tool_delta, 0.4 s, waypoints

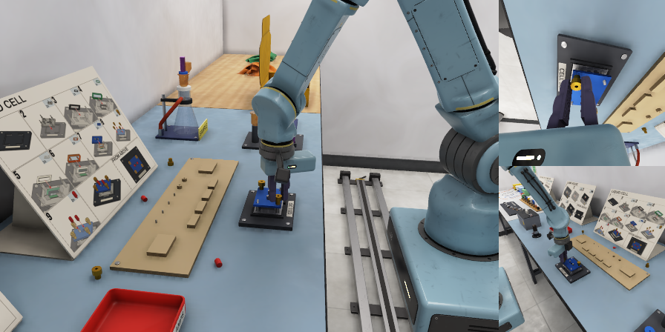R 56 400 769, 0 100 0, -96 0 -27, 15. Base. Camera 459, 0 40 92, 100 -1 0

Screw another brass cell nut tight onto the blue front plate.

R495497501500500605490 B500500500
